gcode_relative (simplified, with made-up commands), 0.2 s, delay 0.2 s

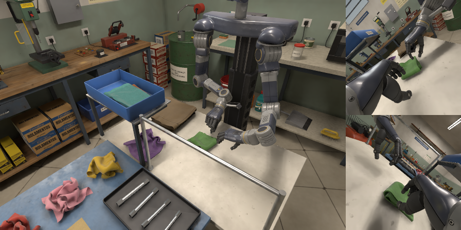R 353 101 61, 45 9 -89, 87 18 46, 13, tips 15 27 124, 15 66 125, 6 44 74, -10 40 66, -21 39 60. L 421 238 95, 1 -31 -95, -3 95 -31, 50, tips 15 -14 124, 21 -79 125, 4 -79 125, -13 -80 122, -28 -82 109. Base. Camera 1137 610 845, -55 -59 -58, -71 70 -5

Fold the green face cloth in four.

T1 G91 G1 X5.2 Y4.5 Z-6.0 A0.4 B-0.4 C-0.9 S12.7
